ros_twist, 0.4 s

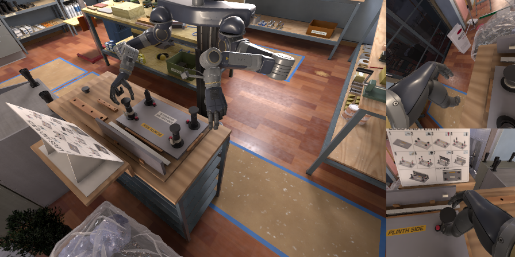R 523 -176 1003, 31 48 -82, 84 -54 0, 59, tips 15 9 124, 24 84 126, 7 83 125, -10 41 60, -22 40 55. L 508 301 1057, 0 0 -100, -80 -59 0, 59, tips 15 -10 124, 24 -83 126, 6 -84 125, -10 -41 66, -21 -39 59. Base. Camera 1001 509 1605, -57 -34 -75, -48 88 -4

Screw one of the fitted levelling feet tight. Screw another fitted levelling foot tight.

right_twist: {linear: {x: 0.002, y: 0.004, z: 0.001}, angular: {x: -0.54, y: 0.22, z: 0.33}}
right_gripper: {position: 0.060}
right_thumb: {thumb_x: 0.000, thumb_y: 0.000, thumb_z: 0.000}
right_index: {index_x: 0.000, index_y: 0.000, index_z: 0.000}
right_middle: {middle_x: 0.000, middle_y: 0.000, middle_z: 0.000}
right_ring: {ring_x: 0.000, ring_y: 0.001, ring_z: 0.001}
right_little: {little_x: -0.002, little_y: 0.002, little_z: 0.000}
left_twist: {linear: {x: 0.030, y: -0.075, z: -0.008}, angular: {x: -0.01, y: 0.01, z: 0.69}}
left_gripper: {position: 0.059}
left_thumb: {thumb_x: 0.000, thumb_y: 0.000, thumb_z: 0.000}
left_index: {index_x: 0.000, index_y: 0.000, index_z: 0.000}
left_middle: {middle_x: 0.000, middle_y: 0.000, middle_z: 0.000}
left_ring: {ring_x: 0.000, ring_y: 0.000, ring_z: 0.000}
left_little: {little_x: 0.000, little_y: 0.000, little_z: 0.000}
cmd_vel: {linear: {x: 0.000, y: 0.000}, angular: {z: 0.000}}
